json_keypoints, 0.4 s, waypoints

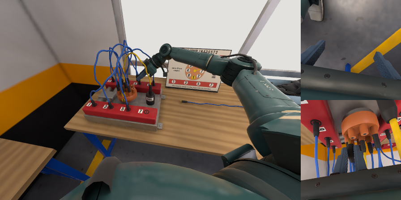R 624 -144 1011, 27 67 -69, -94 35 -2, 15. L 54 376 425, -1 -2 -100, 1 100 -2, 110. Base. Head -20 43. Camera 108 -28 1318, 69 -25 -68, -34 -94 0
{"right": {"points": [591.9, -224.6, 1094.0, 640.0, -150.0, 1011.4, 607.5, -137.8, 1010.8]}, "left": {"points": [54.6, 377.8, 544.8, 54.2, 440.9, 423.8, 52.9, 310.9, 425.9]}, "base": [0.0, 0.0, 0.000], "head": [-0.350, 0.750]}

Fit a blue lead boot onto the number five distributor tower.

{"right": {"points": [599.8, -198.8, 1091.3, 640.4, -120.7, 1009.1, 621.3, -113.6, 1008.9]}, "left": {"points": [54.4, 377.7, 544.8, 54.1, 440.8, 423.8, 52.9, 310.8, 425.9]}, "base": [0.1, 0.0, 0.000]}
